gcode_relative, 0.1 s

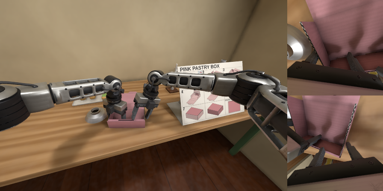R 468 -67 56, -8 35 -93, 21 -91 -36, 68. L 507 57 16, -6 6 -100, -61 -79 -2, 79. Base. Camera 127 -17 415, 81 -16 -56, -19 -98 0

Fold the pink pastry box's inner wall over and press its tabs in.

T1 G91 G1 X0.1 Y0.0 Z-3.2 A0.0 B0.0 C0.0 S67.6
T2 G91 G1 X0.0 Y0.0 Z0.0 A0.0 B0.0 C0.0 S78.9
